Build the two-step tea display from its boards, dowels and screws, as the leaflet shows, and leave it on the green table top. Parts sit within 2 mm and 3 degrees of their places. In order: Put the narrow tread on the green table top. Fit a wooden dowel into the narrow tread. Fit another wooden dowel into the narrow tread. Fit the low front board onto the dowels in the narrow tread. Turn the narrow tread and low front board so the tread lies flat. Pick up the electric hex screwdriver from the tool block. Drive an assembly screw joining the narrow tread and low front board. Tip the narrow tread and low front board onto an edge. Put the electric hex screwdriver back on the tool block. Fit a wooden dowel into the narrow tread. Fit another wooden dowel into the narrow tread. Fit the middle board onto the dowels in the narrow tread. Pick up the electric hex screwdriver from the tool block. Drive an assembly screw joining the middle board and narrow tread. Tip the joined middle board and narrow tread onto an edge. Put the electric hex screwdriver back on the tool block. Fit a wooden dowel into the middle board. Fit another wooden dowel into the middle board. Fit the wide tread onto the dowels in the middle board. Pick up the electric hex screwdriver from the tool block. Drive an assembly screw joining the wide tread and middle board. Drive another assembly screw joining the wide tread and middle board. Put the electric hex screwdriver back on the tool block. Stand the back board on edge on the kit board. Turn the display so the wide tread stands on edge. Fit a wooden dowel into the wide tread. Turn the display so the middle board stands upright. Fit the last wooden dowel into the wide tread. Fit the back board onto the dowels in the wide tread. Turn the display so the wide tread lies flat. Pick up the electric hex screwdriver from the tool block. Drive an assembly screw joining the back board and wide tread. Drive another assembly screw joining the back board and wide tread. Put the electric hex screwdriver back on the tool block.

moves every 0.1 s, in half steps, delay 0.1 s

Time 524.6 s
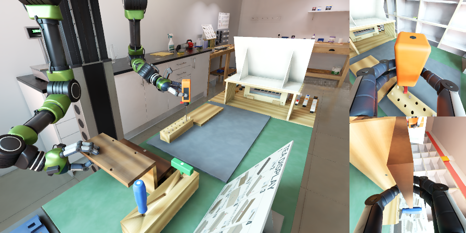C527 R432597371595499530499400500008t500488644i512513646m488513646e380565439 L513579465592538491490501401035t500527645i512475645m488475645e435556569

hold
L501500504
L501490504
L502472502
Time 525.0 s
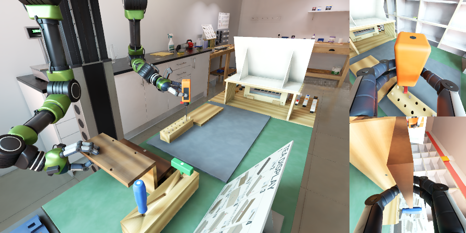C527 R432597371595499530499400500008t500488644i512513646m488513646e380565439 L513579465592538491490501401035t500527645i512475645m488475645e435556569

L502454502
L500442502
Rt500536474i500465478m500465478 L496438499
L487434482
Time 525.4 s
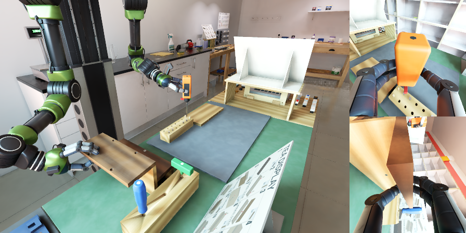C527 R432597371595499530499400500008t500488644i512513646m488513646e380565439 L514571466592539492490502401035t500527645i512475645m488475645e435556569

L478432460500502500500
L466432434500506500500
L456434414500508500500
L448438401500508500500
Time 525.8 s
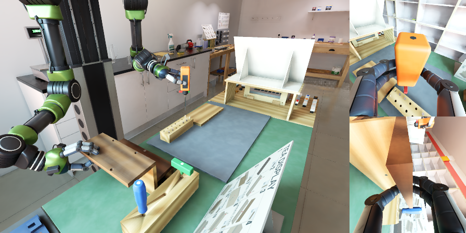C527 R432597371595499530499400500008t500487644i512512646m488512646e380565439 L510561459592539490489502401035t500527645i512475645m488475645e440559563

L445442396500508500500
L443448396500508500500
L443452394500510500500
L443458394498510500500
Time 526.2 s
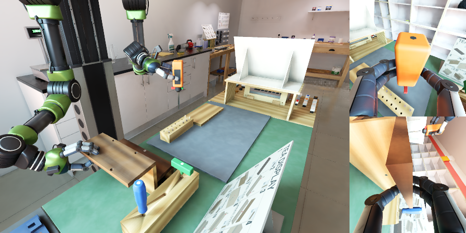C527 R432597371595499530499400500008t500487644i512512646m488512646e380565439 L500550438591539485483502401035t500527645i512475645m488475645e448565539

L444462392498510500500
L442466392500510500500
L442468390500510500500
L442470390500510500500
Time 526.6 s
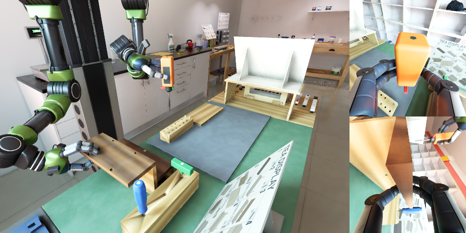C527 R432597371595499530499400500008t500487644i512512646m488512646e380565439 L491544420590539481478502402035t500527645i512475645m488475645e448565523

L442474390500510502500
L442478390500512502500
L442484390498512500500
L442490390498512500500t500459479i500534485m500535484
